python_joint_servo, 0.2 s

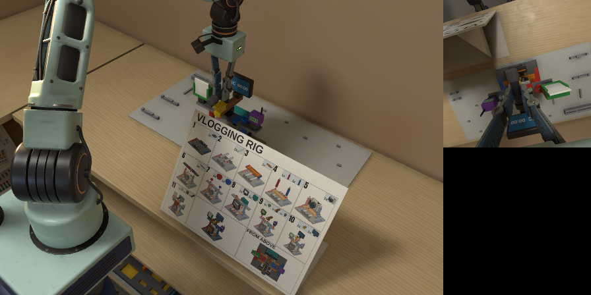R joints -37 40 -49 89 32 66 -20, 567 35 243, 1 -1 -100, -1 100 -1, 18. Torso joints 421. Base. Camera -195 -510 912, 60 42 -69, 61 -79 5
arm.servo_j([-0.643, 0.696, -0.861, 1.552, 0.558, 1.145, -0.347])
arm.gripper.move(0.018)
torso.move(0.421)
base.move(0.000, 0.000, 0.000)

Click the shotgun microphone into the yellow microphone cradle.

arm.servo_j([-0.640, 0.703, -0.853, 1.561, 0.563, 1.129, -0.351])
arm.gripper.move(0.000)
